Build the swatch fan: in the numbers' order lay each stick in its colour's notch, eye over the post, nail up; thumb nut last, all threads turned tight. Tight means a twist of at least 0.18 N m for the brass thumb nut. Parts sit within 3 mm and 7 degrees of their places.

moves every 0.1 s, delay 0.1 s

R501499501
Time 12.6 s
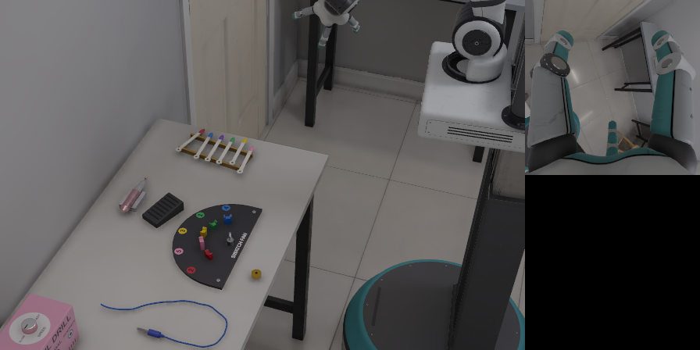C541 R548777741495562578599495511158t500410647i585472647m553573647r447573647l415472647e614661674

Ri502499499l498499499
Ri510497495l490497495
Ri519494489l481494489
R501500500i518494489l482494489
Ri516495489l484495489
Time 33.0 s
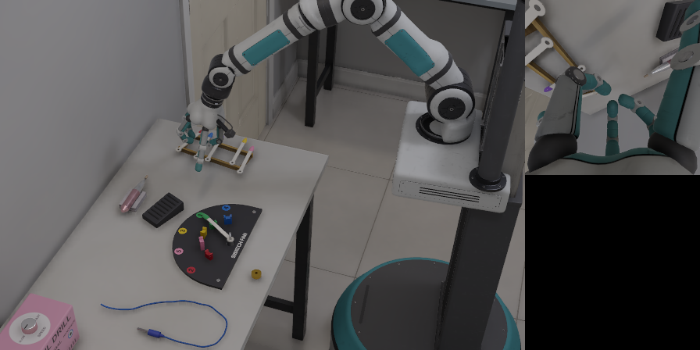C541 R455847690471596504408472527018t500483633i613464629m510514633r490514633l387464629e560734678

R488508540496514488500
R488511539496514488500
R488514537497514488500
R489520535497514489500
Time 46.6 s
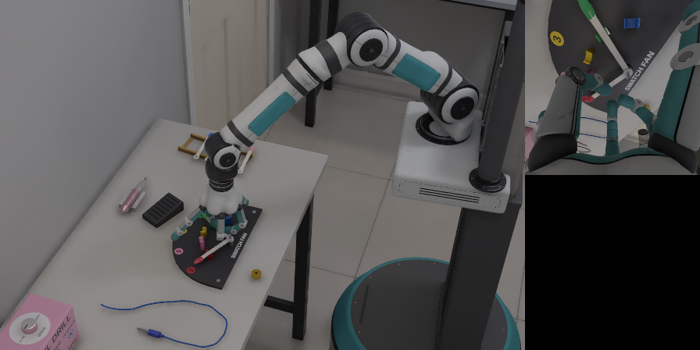C541 R476856612493600495560501420018t500483632i612463629m510514633r490514633l388463629e559739645

R505480539492531511500
R505486539491531510500
R505489539490531509500
R505491540490532509500
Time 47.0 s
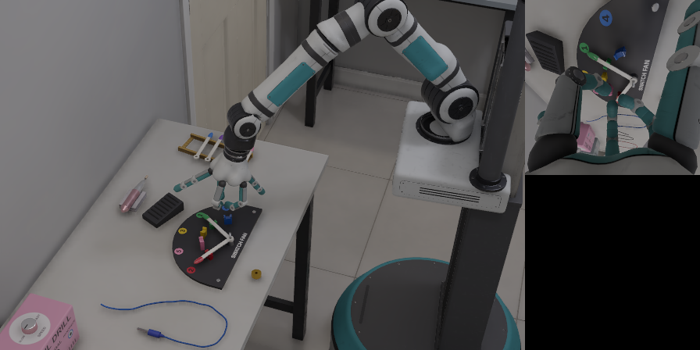C541 R477848628475596490519495402018t500483632i613464629m510514633r490514633l387464629e570726655

R505492541490532508500
R505495541490532505500
R504496541489532503500
R504497542490532501500
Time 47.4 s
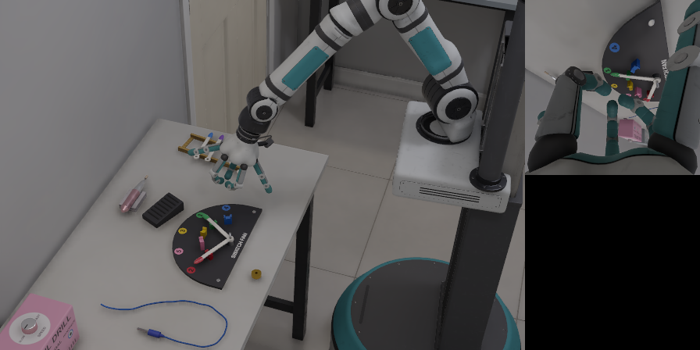C541 R478845647460591492468477408018t500483632i613464629m510514633r490514633l387464629e578719664

R504499543490533498500
R504500542490533496500
R504501541491532493500
R503502541492532491500
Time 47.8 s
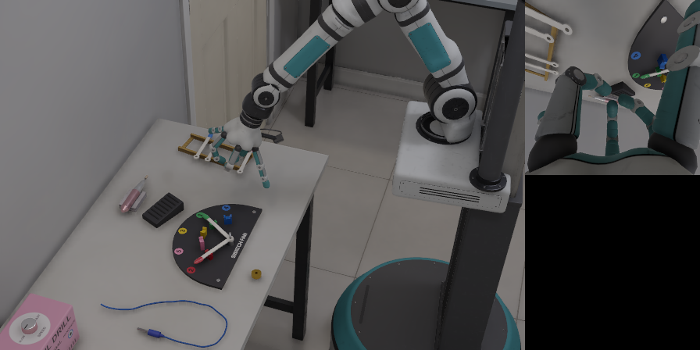C541 R480845665462593497428469438018t500483632i613464629m510514633r490514633l387464629e579719669

R502504541493532489500
R502506540493532488500
R503508539494531487500
R503511538495531487500
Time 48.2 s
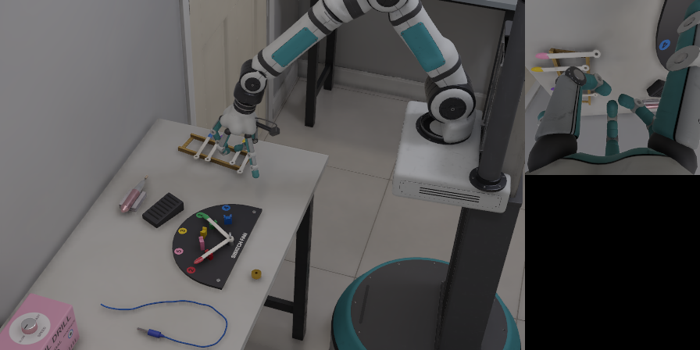C541 R481848680476597501406477476018t500483632i613464629m510514633r490514633l387464629e575721673

R502514538496531487500
R502520536497529488500
R502525532497526489500
R502524521498517493500
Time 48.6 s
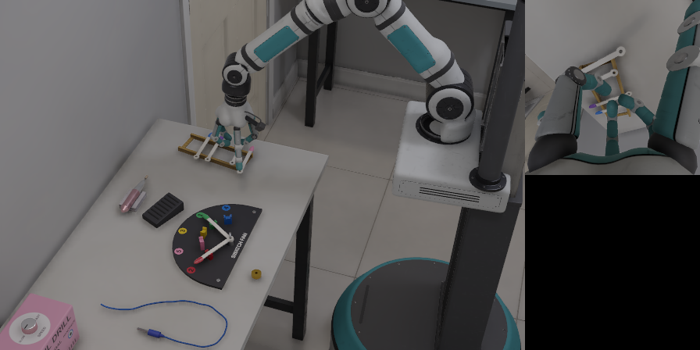C541 R482857697497600500403497524018t500483632i613464629m510514633r490514633l387464629e563731682

R502519510500508498500
R502510503
R502503501500500500500
R500499500500500500500
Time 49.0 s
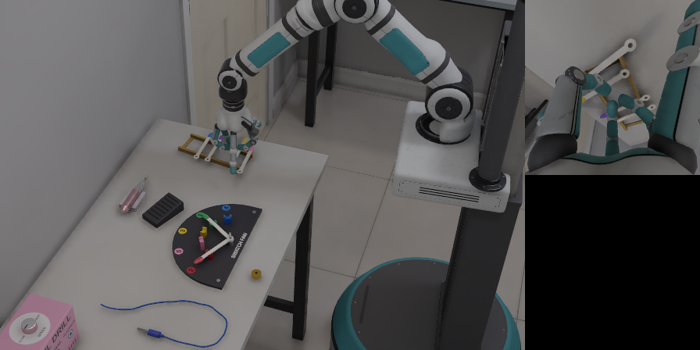C541 R483863699500600500405500531018t500483632i613464629m510514633r490514633l387464629e560734684

hold
R501499500
hold
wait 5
R502504501
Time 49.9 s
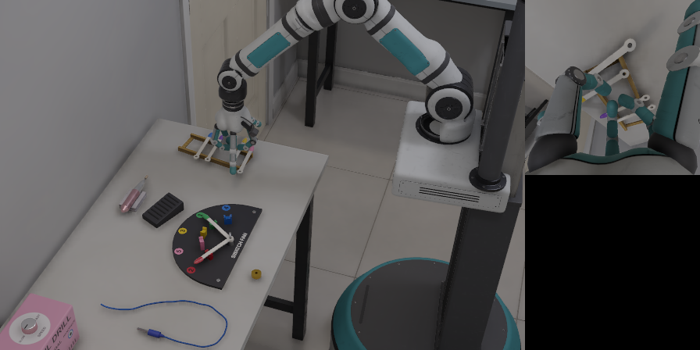C541 R483863699500600500405500531018t500483632i613464629m510514633r490514633l387464629e560735684

R503510501
R503514500499500500500
R502514500
R501512501
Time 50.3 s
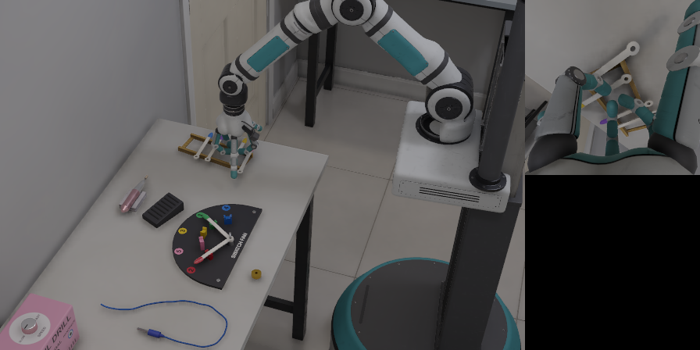C541 R483868699500600500405500531018t500483632i613464629m510514633r490514633l387464629e557737684

R501509501
hold
R501501500
hold
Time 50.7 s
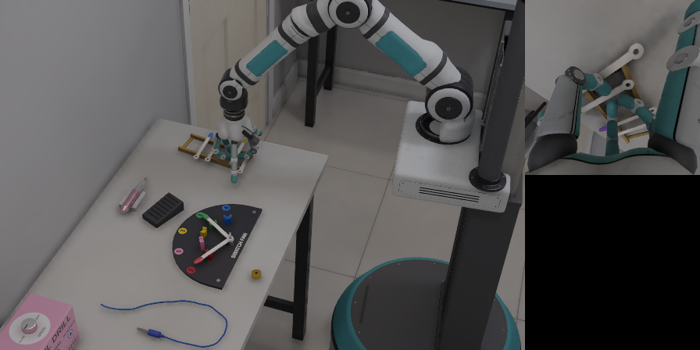C541 R483871699500600500405500531018t500483632i613464629m510514633r490514633l387464629e556738684

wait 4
Rt500503500m498497499r502497500
Rt500505500m497495499r503496500
Rr503496500
Rt500505500m497496500r503496500
Rt500505500m497496500r503496500
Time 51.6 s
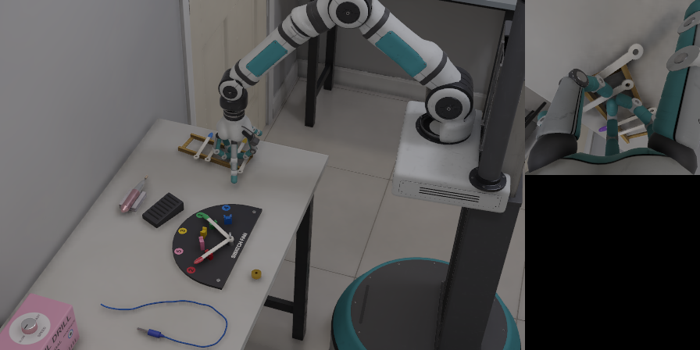C541 R483871699500600500405500531010t500487632i613464629m507510632r492510633l387464629e556738684

Rt500501499m499499499r501499499
Rt500503496i497501502m499498496r502498496l503501502
Ri495501504m499498496l505501504
R501498501t500505497i494502505m498496498r503496498l506502505
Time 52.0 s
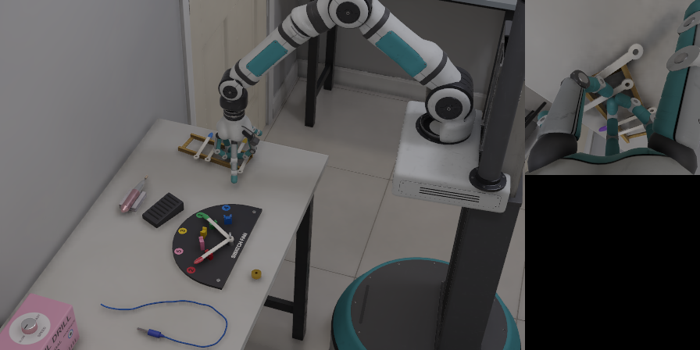C541 R483871699500600500405500531008t500488633i612464630m507510633r493510633l388464630e556738684

R501493501i494502505r502496499l506502505
R501486500i494502505l506502505
R501479498500499501500i494502505m498496497l506502505
R501475494501497502500i494502504l506502504
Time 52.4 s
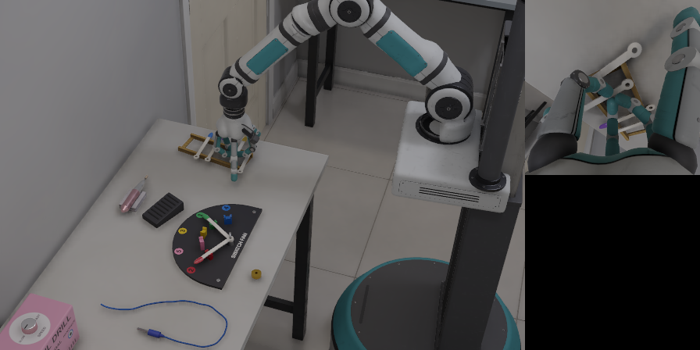C541 R483868699500600500405500531008t500488634i605466636m507510634r493510634l395466636e557737684

R500470482502490506500i497501502l503501502
R499467469502484511500
R499469459503479515500i498500501l502501501
R499474454504475518500
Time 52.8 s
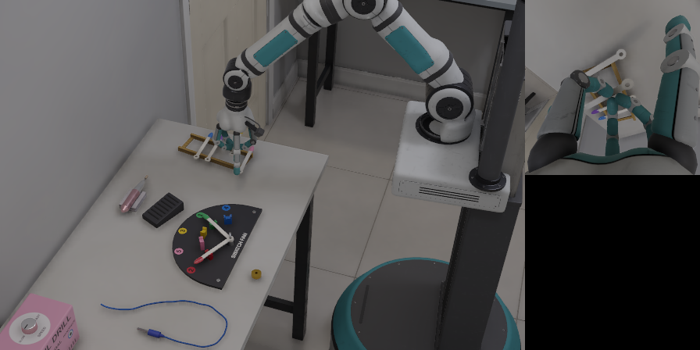C541 R482856692491600501402491518008t500488634i600468640m507510633r493510634l400468640e566728679

R498480450505473518500
R497484449505473516500
R497488449505473512500
R497491448506473508500
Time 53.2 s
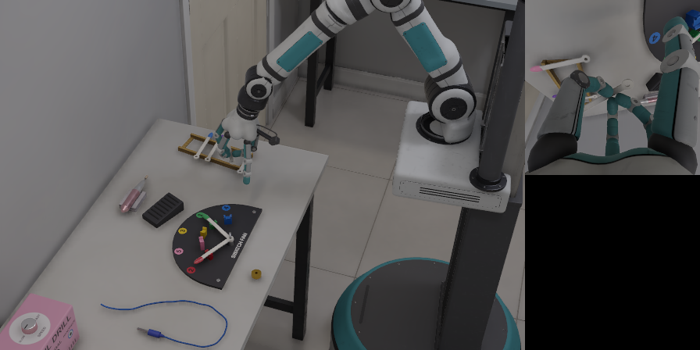C541 R480847671466594500408467479008t500488634i598468640m507510633r493510634l403469641e577720671

R496493447506473502500
R495496447507473496500
R494499448508472490500
R495502448508472486500
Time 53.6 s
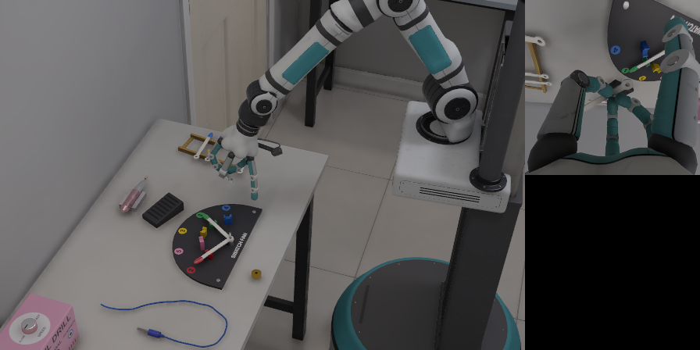C541 R478845648463593495425467442008t500488634i598468641m507510633r493510634l403469641e577720664

R495506449508473484500
R495511452507475483500
R496519458506478485500
R497524466505481488500t500505496m498495496r501497498
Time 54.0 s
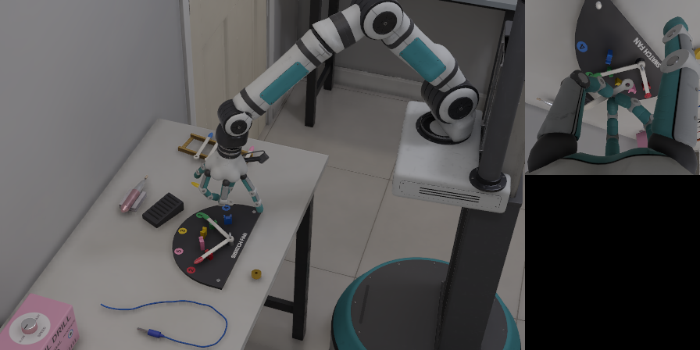C541 R475849624491600497453493412008t500488634i598468641m507510633r493510634l403469641e562734651

R499523479502488493500
R500517491500495497500
R501509499
hold
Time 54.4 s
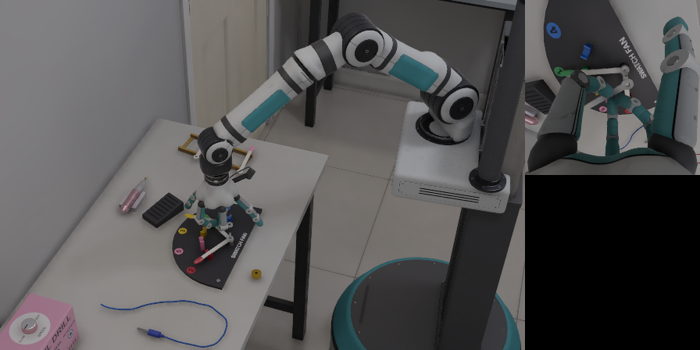C541 R475858616501600500467500406008t500488634i598468641m507510633r493510634l403469641e556742646

hold
hold
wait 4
R502503500
R502507500
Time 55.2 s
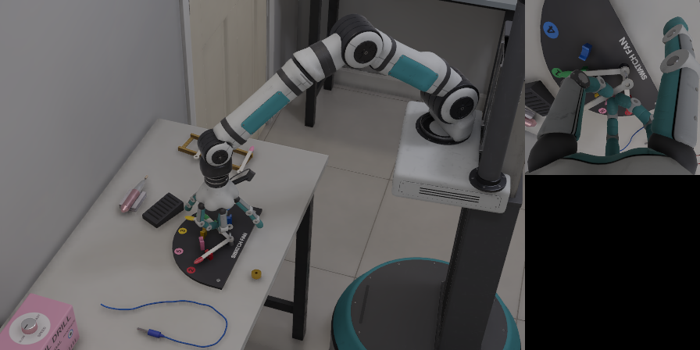C541 R475858616500600500467500406008t500488634i598468641m507510633r493510634l403469641e556742647

R502508500500501501500
R501505501
R501503501
R501503501
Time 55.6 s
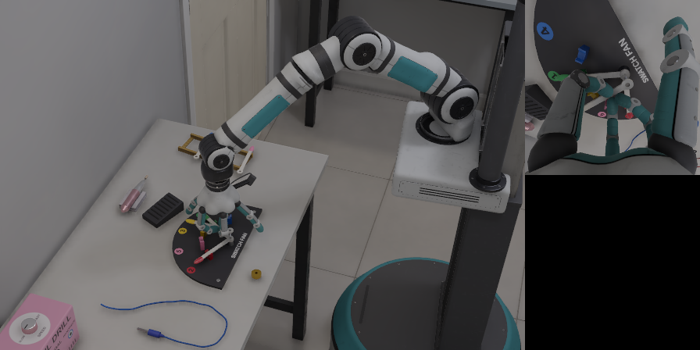C541 R475862616500600500466500406008t500488634i598468641m507510633r493510634l403469641e556743646

R501503501
R501503501
hold
R501500500
